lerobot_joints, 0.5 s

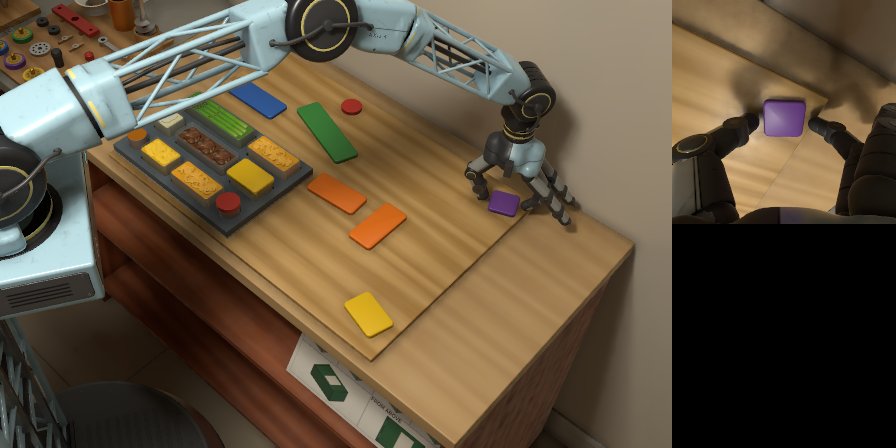R joints -17 79 -20 49 23 54 35, 951 125 33, 3 -2 -100, 80 -60 3, 66, tips 0 -45 171, 30 123 159, 0 43 173, -30 125 157. Torso joints 642. Base. Camera 280 -861 1243, 20 63 -75, 96 -28 2
{"j1.pos": -16.5, "j2.pos": 78.8, "j3.pos": -20.3, "j4.pos": 49.2, "j5.pos": 23.3, "j6.pos": 53.7, "j7.pos": 35.3, "grip.pos": 43, "thumb_x.pos": 0.0, "thumb_y.pos": -45.4, "thumb_z.pos": 171.2, "index_x.pos": 30.3, "index_y.pos": 122.7, "index_z.pos": 158.8, "middle_x.pos": 0.0, "middle_y.pos": 43.5, "middle_z.pos": 173.2, "ring_x.pos": -30.3, "ring_y.pos": 124.6, "ring_z.pos": 156.9, "t1.pos": 642.0, "forward.pos": 0.0, "left.pos": 0.0, "turn_left.pos": 0.0}

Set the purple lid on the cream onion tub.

{"j1.pos": -16.4, "j2.pos": 79.9, "j3.pos": -20.2, "j4.pos": 48.5, "j5.pos": 23.3, "j6.pos": 53.1, "j7.pos": 35.5, "grip.pos": 24, "thumb_x.pos": 0.0, "thumb_y.pos": -33.9, "thumb_z.pos": 157.8, "index_x.pos": 30.3, "index_y.pos": 125.2, "index_z.pos": 157.1, "middle_x.pos": 0.0, "middle_y.pos": 31.1, "middle_z.pos": 160.2, "ring_x.pos": -30.3, "ring_y.pos": 124.7, "ring_z.pos": 156.8, "t1.pos": 641.8, "forward.pos": 0.1, "left.pos": 0.0, "turn_left.pos": 0.0}
